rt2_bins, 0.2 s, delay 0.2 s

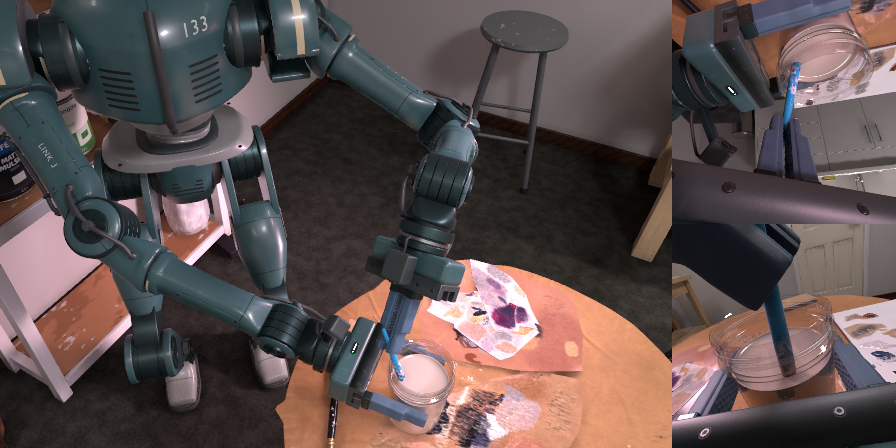R 605 264 70, 62 78 -9, 78 -62 0, 79. L 576 217 154, 49 -45 -75, 83 51 24, 5. Camera 963 26 746, -70 21 -68, 28 96 1

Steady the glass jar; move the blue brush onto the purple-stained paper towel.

0 128 128 128 128 128 128 81 128 128 132 127 128 126 255
